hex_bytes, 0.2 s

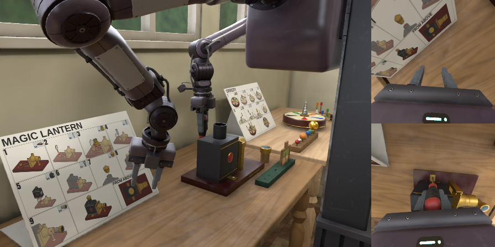R 70 302 1111, 5 100 -2, 44 -1 90, 29. L -102 358 757, -24 95 21, 96 21 18, 44. Base. Camera 1292, 0 25 97, 100 -2 0

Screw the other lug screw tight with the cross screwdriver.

8037F87FF7C08012A4FFF7FD7FE800800800800987800800800
